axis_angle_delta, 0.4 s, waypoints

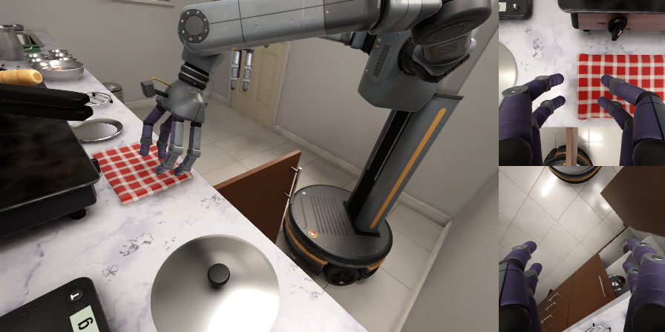R 642 51 964, 0 0 -100, 0 100 0, 151, tips 22 -87 176, 22 87 176, -22 87 176, -22 -87 176. L 774 566 901, 31 30 -90, 70 -72 0, 62, tips 22 41 176, 22 -40 175, -22 -40 175, -22 40 176. Camera 590 1002 1210, -2 -83 -56, -99 -5 12

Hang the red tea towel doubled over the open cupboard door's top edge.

right position: 0.0 0.0 0.0
left position: 0.8 0.4 -0.3; rotation: -0.80 0.60 -0.08 0.9; gripper: 6.3; thumb: 0.0 0.0 0.0; index: 0.0 -0.1 0.0; middle: 0.0 -0.1 0.0; ring: 0.0 0.1 0.0
